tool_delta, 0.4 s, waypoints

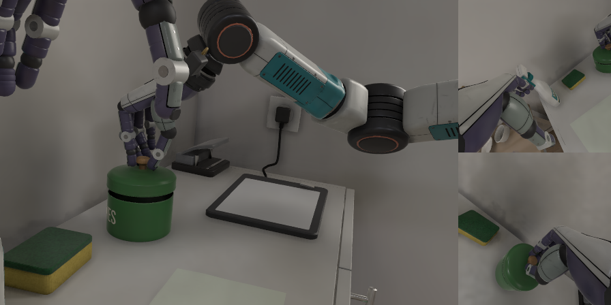R -109 169 593, 0 100 0, -96 0 29, 13, tips 15 31 122, 21 60 122, 3 57 124, -12 53 120, -27 55 107. L -90 34 281, 0 100 0, 96 0 -29, 93, tips 15 10 122, 21 -103 119, 4 -105 123, -13 -106 119, -28 -102 98. Camera 280, 3 24 97, 99 -11 0

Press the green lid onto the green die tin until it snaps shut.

R500500515500500500488t501515495i500492498m501494498l500500501 L500500500
